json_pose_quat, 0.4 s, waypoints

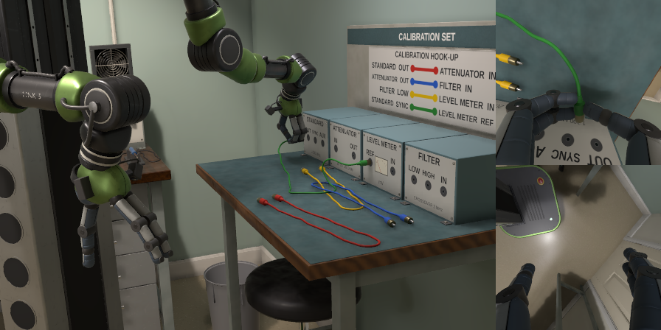R 216 -231 928, 22 -2 -97, 97 -9 23, 126, tips 0 -75 146, 12 74 147, -12 74 147. L 188 712 903, 3 3 -100, -76 65 0, 6, tips 0 14 126, 12 -9 129, -12 -10 130. Base. Camera 707 -903 1257, -37 90 -24, 93 37 -5
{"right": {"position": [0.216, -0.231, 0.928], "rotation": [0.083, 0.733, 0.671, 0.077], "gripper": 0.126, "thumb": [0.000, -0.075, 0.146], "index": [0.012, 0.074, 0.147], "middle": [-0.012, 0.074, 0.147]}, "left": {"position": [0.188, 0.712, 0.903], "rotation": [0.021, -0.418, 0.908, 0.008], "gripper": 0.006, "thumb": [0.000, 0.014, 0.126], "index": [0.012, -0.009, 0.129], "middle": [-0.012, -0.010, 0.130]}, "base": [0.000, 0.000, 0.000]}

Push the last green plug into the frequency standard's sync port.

{"left": {"position": [0.210, 0.733, 0.894], "rotation": [0.021, -0.313, 0.950, 0.006], "gripper": 0.000, "thumb": [0.000, 0.001, 0.119], "index": [0.012, 0.001, 0.124], "middle": [-0.012, 0.002, 0.123]}}
